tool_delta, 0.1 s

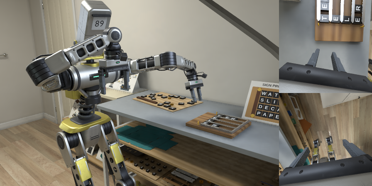R -105 212 945, 0 100 0, -70 0 -71, 110. L 348 413 1444, 17 95 -27, -83 -1 -55, 40. Base. Camera 519, -1 24 97, 100 4 0

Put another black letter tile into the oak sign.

R500500500 L451467477513491457500 B500500500
